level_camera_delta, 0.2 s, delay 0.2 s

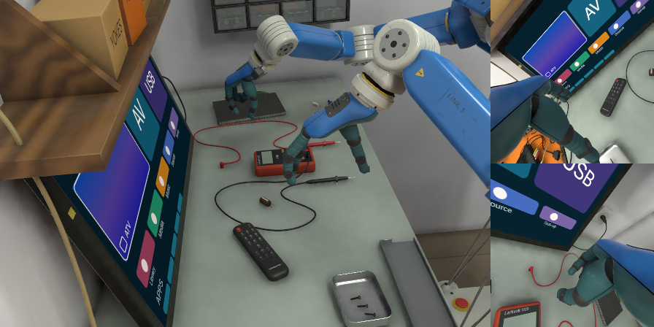R -51 544 1093, 1 100 -1, -81 1 59, 18, tips 15 24 124, 15 70 125, 6 43 74. L 95 444 659, 0 100 0, 100 0 3, 96, tips 15 12 123, 21 -106 124, 4 -106 125. Base. Camera 689, -5 54 84, 100 9 0

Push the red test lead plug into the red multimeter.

R440567478501537501497t500502500i500499500m500500500 L500500500500500500500 B500500500
